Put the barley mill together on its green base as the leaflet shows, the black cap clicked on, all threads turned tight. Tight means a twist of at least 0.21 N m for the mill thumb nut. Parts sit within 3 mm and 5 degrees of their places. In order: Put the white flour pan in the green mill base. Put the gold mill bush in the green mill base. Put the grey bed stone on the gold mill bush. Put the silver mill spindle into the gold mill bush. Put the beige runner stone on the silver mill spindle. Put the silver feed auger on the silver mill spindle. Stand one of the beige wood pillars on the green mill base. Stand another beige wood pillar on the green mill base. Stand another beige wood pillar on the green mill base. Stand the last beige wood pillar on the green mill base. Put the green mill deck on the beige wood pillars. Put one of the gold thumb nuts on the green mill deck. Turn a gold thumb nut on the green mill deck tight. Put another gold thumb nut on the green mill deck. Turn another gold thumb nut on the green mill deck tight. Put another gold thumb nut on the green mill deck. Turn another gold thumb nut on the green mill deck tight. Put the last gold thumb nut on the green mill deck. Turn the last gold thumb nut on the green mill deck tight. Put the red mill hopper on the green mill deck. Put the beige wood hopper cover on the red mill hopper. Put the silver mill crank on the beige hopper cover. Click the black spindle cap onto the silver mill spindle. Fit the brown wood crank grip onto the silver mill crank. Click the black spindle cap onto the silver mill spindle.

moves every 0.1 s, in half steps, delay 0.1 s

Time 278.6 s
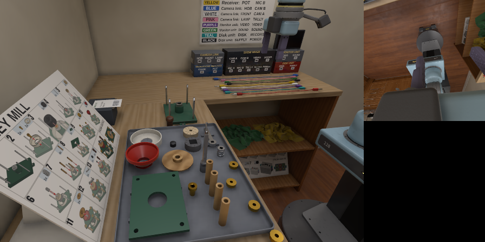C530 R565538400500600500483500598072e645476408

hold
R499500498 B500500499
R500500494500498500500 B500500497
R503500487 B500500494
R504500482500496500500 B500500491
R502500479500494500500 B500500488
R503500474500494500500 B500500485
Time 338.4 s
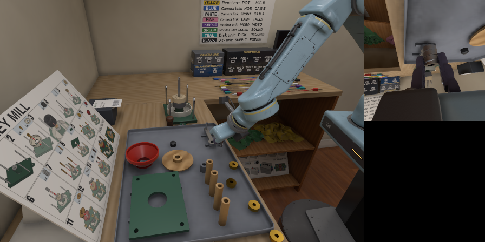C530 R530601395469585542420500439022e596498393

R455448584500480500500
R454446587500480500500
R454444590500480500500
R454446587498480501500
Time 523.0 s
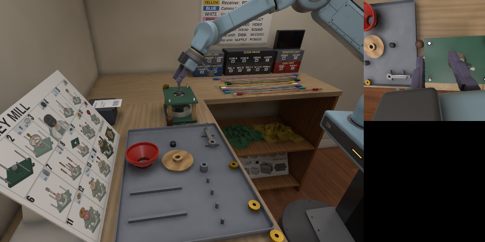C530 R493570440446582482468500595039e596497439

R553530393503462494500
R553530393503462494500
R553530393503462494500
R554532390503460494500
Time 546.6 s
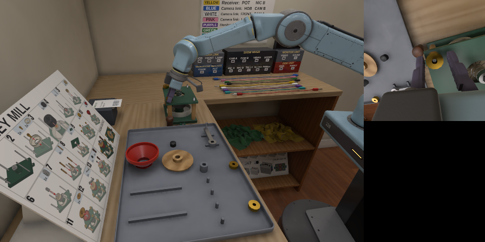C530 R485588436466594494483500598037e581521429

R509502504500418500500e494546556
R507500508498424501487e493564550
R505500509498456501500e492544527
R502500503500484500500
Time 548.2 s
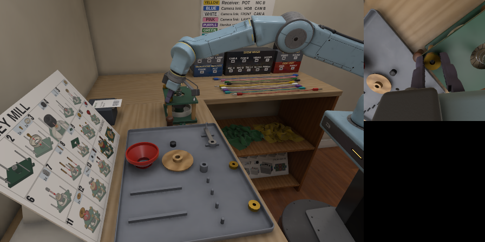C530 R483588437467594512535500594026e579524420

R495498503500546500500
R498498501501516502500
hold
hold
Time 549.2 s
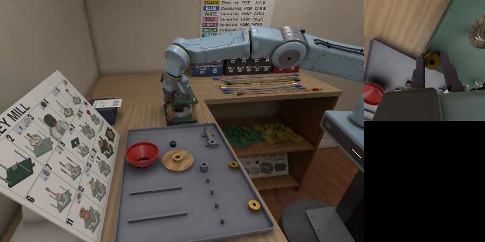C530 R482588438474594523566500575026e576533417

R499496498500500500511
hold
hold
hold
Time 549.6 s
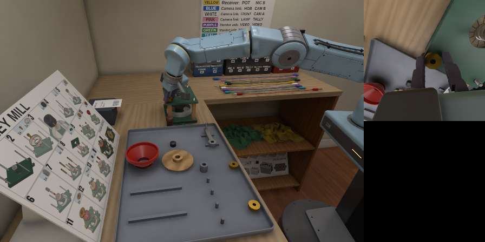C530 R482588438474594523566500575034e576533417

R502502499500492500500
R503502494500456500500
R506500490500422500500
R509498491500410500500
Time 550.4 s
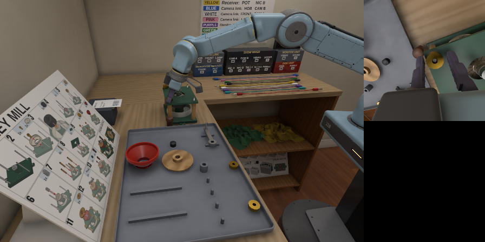C530 R485588436465594497491500600037e581520427

R511500503500418500500
R507502505500416500500e493558557
R508500510498434501487e489560547
R503500510498468501500e495536523
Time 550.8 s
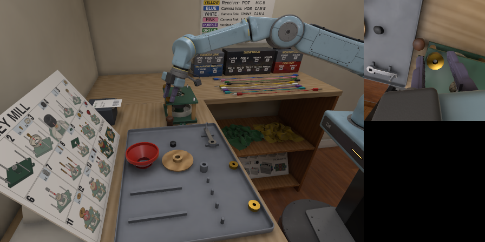C530 R487588436474594477434500576037e580527439

hold
R501500497
R498500497500516500500
R494500494499548498497e505458472
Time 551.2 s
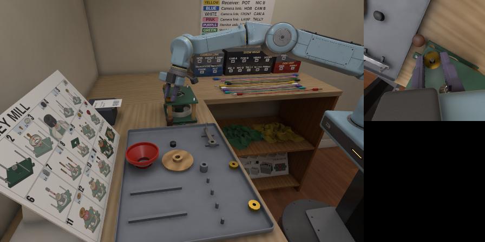C530 R487588437477593473424500565026e580532442

R492500493499574498500e507444450
R489500497500584500500e506452444
R489500497500586500500
R488500500500584500500
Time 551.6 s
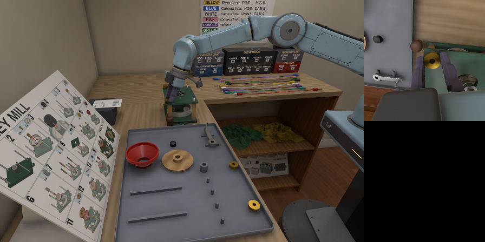C530 R486588437468594486462500593026e581522434

R489500501500586500500
R490500503500588500500
R490500506500586500500
R490500506500586500500
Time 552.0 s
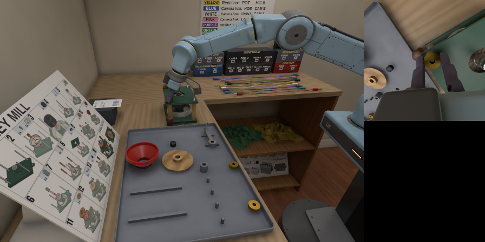C530 R484588437466594508525500597026e580522421

R493500504501568502510
R497500502501534502500
R498500501
hold
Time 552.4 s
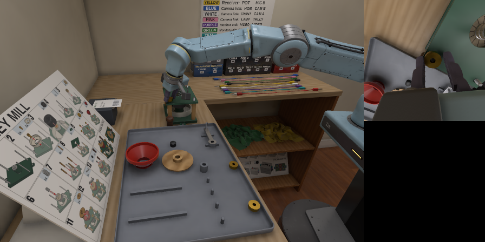C530 R482588438474594523565500576031e576533416

R501500497500478500500
R502500492500440500500
R506498490500416500500
R510498490500410500500
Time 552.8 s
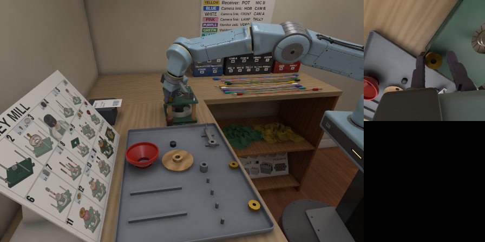C530 R483588437470594517549500587036e578528418

R512500493500412500500
R512500498500416500500
R512500500500414500500
R511500503498418501500
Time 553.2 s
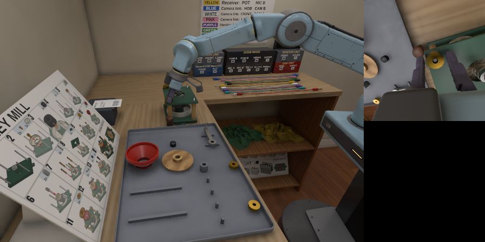C530 R485588436466594495485500599036e581520429

R509500504497416499500e496546559
R508500507499422498488e490564551
R505500509500446500500e492554532
hold
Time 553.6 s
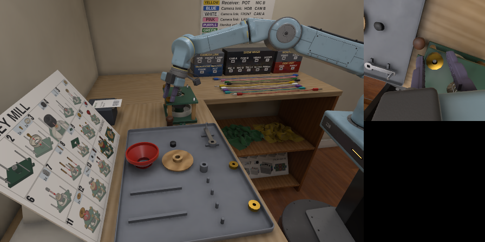C530 R487588436475594475431501572036e580529440

hold
hold
R497500495500528500500e505470488
R493502495500562500496e508444466
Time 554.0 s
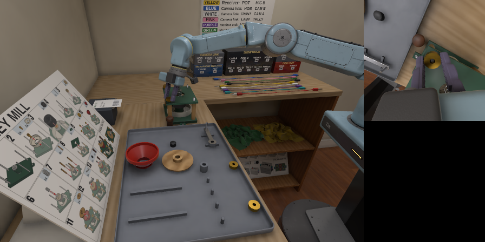C530 R487588437477594473424500565026e579532442

R491500496500582500500e509442450
R489500497500586500500e504458445
R490500499500584500500e499476441
R491500500500586500500
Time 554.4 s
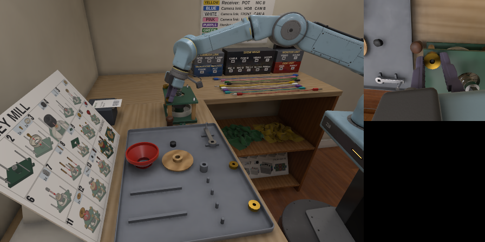C530 R485588437467594489468500595026e581522433

R489500501500588500500
R490500503500588500500
R491500505500586500500
R492500507500582500500
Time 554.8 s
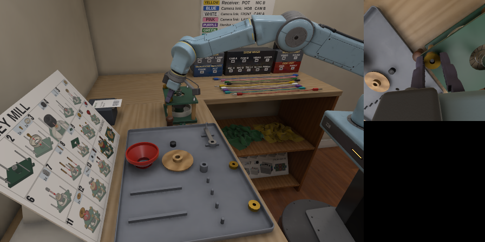C530 R484588437466594508524500597025e579523420

R495500503500554500500
hold
hold
hold
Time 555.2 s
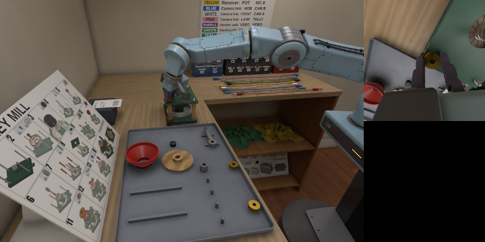C530 R482588438475594523566499576025e576534417

hold
R499500498499500503511
hold
hold
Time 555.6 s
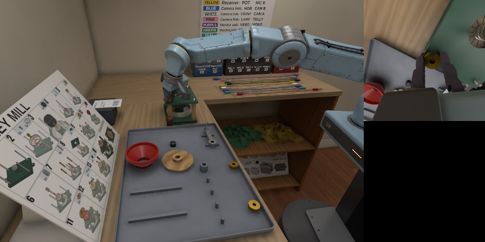C530 R482588438474594523565500576028e576533417

hold
R501500502500496500500
R503500496500466500500
R504500491500428500500
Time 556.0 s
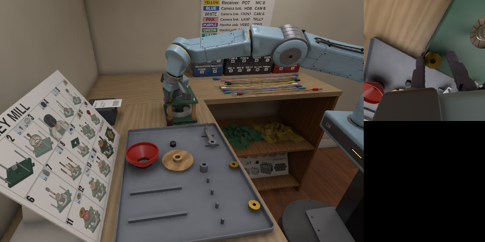C530 R482588438473594522565500576037e576532416

R508498489500412500500
R510498492500410500500
R511498496500414500500
R512498498500416500500
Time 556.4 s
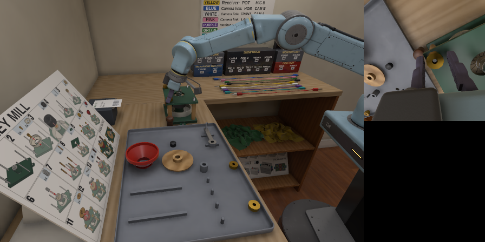C530 R484588436465594501503500600037e580522424

R512500500500416500500
R511502503500416500500
R508502507498418501500e493552558
R507500508498428501487e490562549
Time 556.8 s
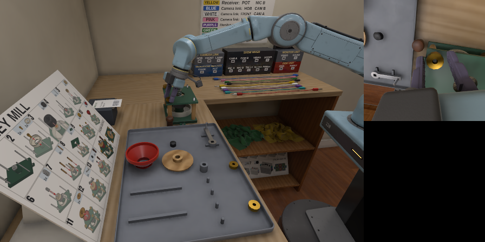C530 R487588436472594480443500582037e581523435

R505500509500460500500e494542526
R501500502500488500500e497516506
R501500497
R500500496500510500500
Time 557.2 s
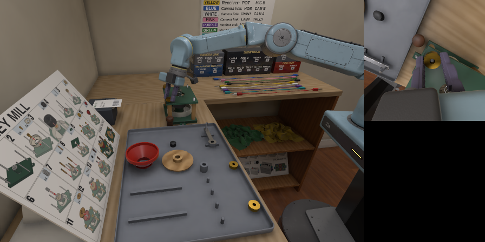C530 R487588437477594473424500565026e579532442

R494500494500542500497e506460478
R492500493499572498500e507446455
R491500496500584500500e504448445
R489500497500586500500e502464442
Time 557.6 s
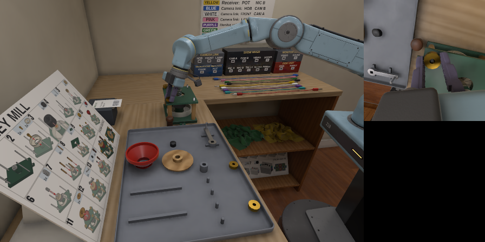C530 R486588437470594483452500588026e581526438

R490500499500584500500
R489500501500586500500
R490500503500588500500
R491500505500588500500
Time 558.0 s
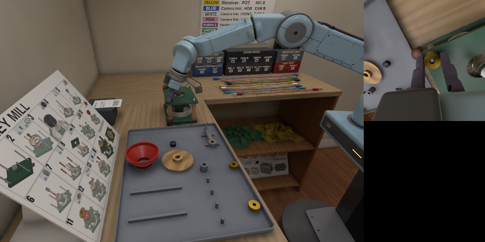C530 R484588437466594504513500599026e580521426

R491500505501586502500
R492500507501574502510
R495498503500540500500
hold
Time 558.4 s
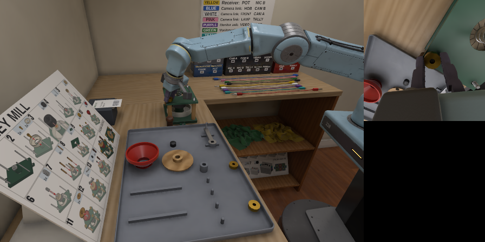C530 R482588438474594522564500577028e577531417

hold
R501500497501486502500
R502500492500450500500
R507500487498420501500
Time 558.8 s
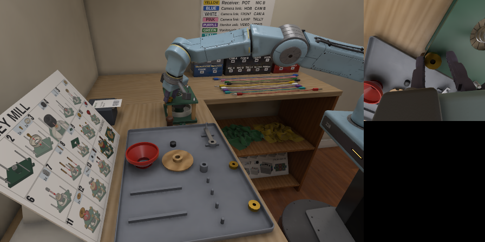C530 R482588438472594521558500581036e576532417

R510500492498410501500
R512498493500410500500
R511498496500414500500
R511500499500414500500
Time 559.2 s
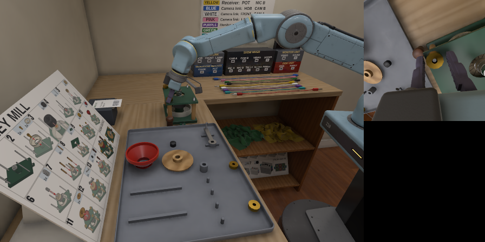C530 R484588436465594499496500600036e580521425

R511502503500416500500
R511502503498418501500e497536557
R508500507498420501488e493558554
R506500510500440500500e494558538
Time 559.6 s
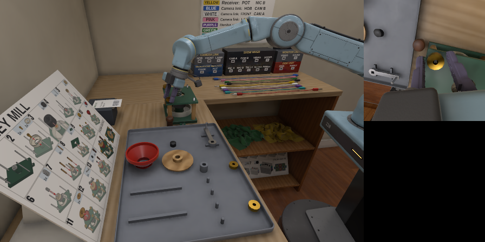C530 R487588436473594478438500579036e581524437

R504500507500474500500
R502500499
hold
R497500495500522500500
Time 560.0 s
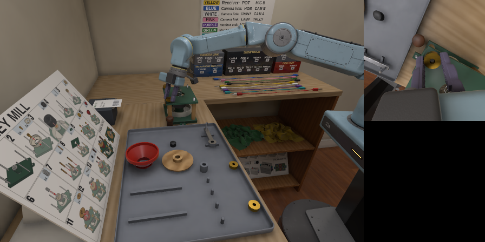C530 R487588437477594473424500565026e580532442

R494500494500556500497e506448469
R491500496499576498500e507446446
R489500497500586500500
R490500499500586500500
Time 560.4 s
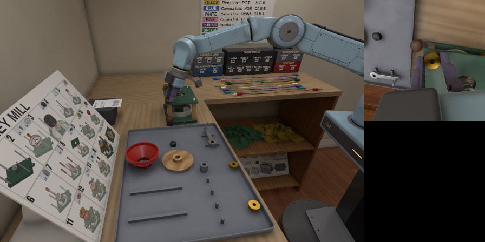C530 R486588437469594485457500590026e581524436

R488500500500588500500
R489500501500586500500
R490500503500588500500
R490498506500588500500
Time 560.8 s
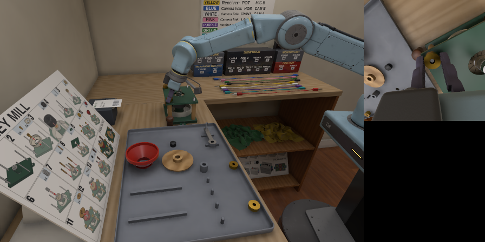C530 R484588437466594504512500599026e580522424

R490498508501588502500
R494498506501560502500
R497498502501522502500
hold
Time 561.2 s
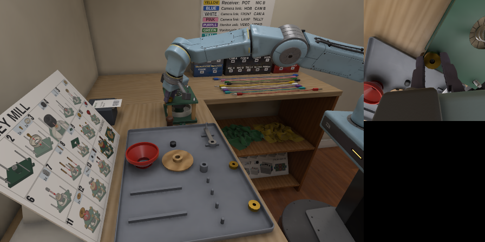C530 R482588438474594523565500576026e576532417

hold
R500498500500500500510
hold
hold
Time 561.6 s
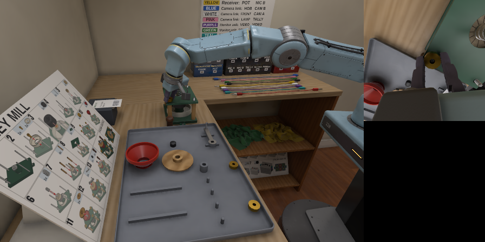C530 R482588438474594523565500576029e576533417

hold
R499502498500486500500
R502502492500450500500
R505500488498420501500
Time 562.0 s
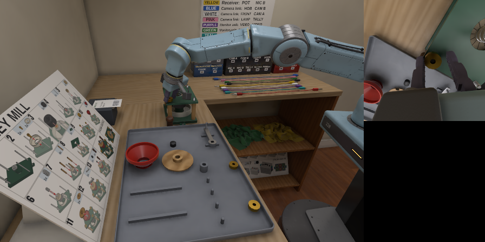C530 R482588438472594520558500581036e576532417

R510496490498410501500
R510500494500412500500
R511500496500414500500
R513500499500414500500
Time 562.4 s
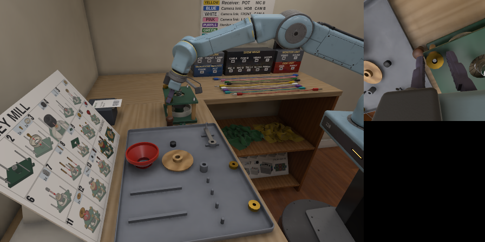C530 R484588436466594498496500600036e580521425

R513500502500416500500
R509500504498418501500e497538557
R507500505498420501488e492558555
R506500510500440500500e492558539
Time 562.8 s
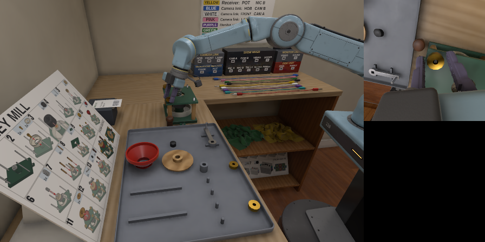C530 R487588436473594478438500579036e581525437

R504500507500472500500e494532517
Re498506501
hold
R498500497500522500497
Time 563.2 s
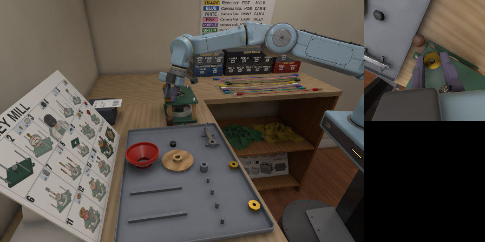C530 R487588437477594473424500565026e579532442

R494502494500556500500e506448469
R490500494500578500500e508442448
R489500497500588500500e505452443
R490500499500588500500
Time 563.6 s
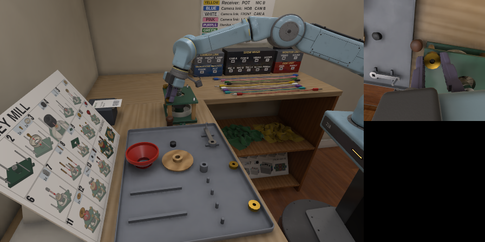C530 R486588437468594485457500590026e581524437

R489500501500588500500
R489500501500586500500
R490500503500586500500
R491500505500588500500
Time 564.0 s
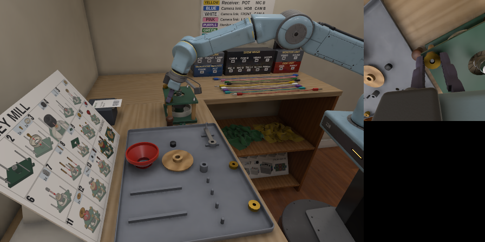C530 R484588437465594504512500599026e580521424

R492500507500586500510
R494500506500560500500
R497500502501526502500
hold
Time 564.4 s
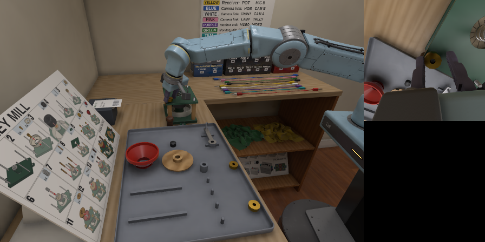C530 R482588438474594523565500576036e576533417

R502500499500498500500
R503500496500468500500
R504500491500430500500
R508498489500412500500
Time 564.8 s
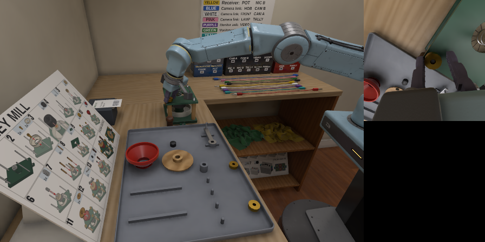C530 R483588438471594518553500585036e577530417

R510500492500410500500
R510498494498414501500
R512498498498414501500
R512500500500416500500
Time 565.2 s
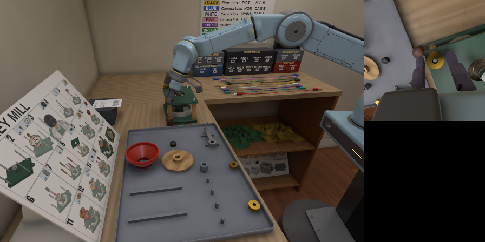C530 R485588436465594496488500599036e581521427

R511500503500416500500
R509502504500418500500e493550557
R507500508500428500488e489564547
R503500510498458501500
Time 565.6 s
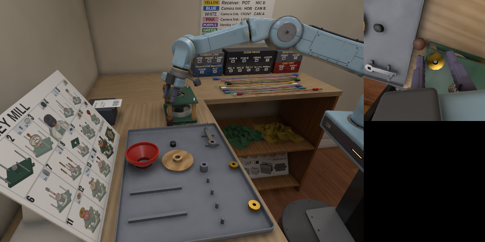C530 R487588436474594477433500574036e580526439

R502500503
R502500499500498500500
R501500497500508500495
R495500496499538498500e507466480
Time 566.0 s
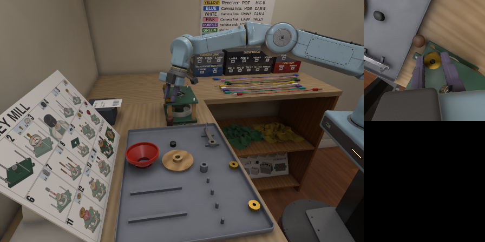C530 R487588437477593473424500566026e580532442

R493500495499570498500e507444455
R491500496502584499500
R490500499500586500500
R490500499500584500500
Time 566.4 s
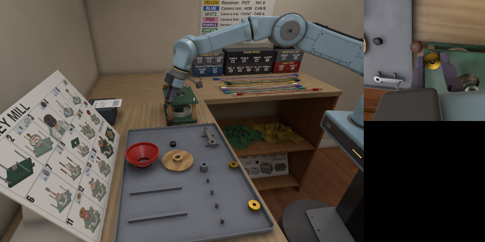C530 R486588437468594485458500591026e581523435

R491500500500586500500
R490500503500588500500
R491500505500588500500
R492500507500590500500
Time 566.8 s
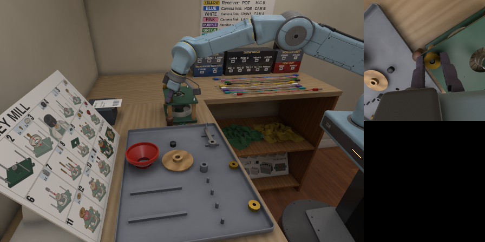C530 R483588437467594509528500596025e580522423

R494500506500576500500
R497500502500542500500
R498500501501514502500
hold
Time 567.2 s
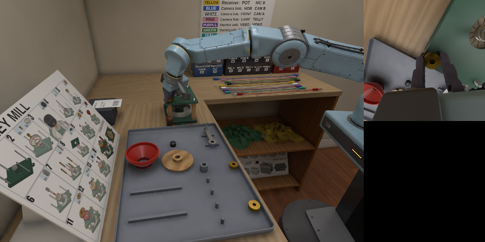C530 R482588438474594523565500576025e576533417

hold
R499500498500500500511
hold
hold
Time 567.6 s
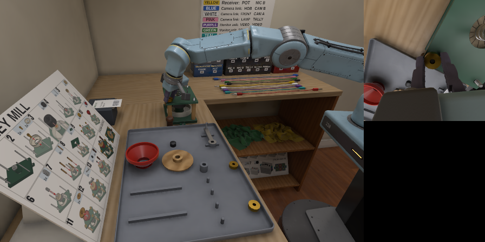C530 R482588438474594523566500576026e576533417

hold
R502500499500486500500
R503500494500450500500
R506498490498420501500
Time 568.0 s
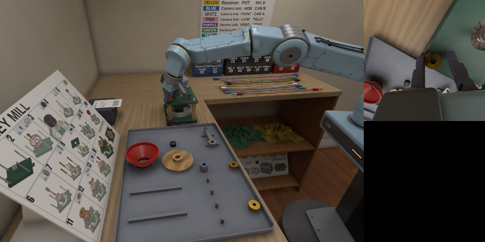C530 R482589438472594521558500581037e576532417

R509498491500410500500
R510500494500412500500
R511500496500412500500
R513498499498414501500
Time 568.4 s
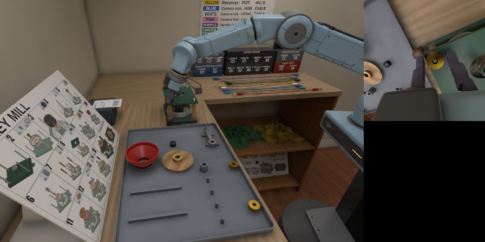C530 R484589436465594499496500600037e580521425

R512500500498416501500
R509500504500420500500
R508500507500418500487e491562553
R507500508500442500500e490556540
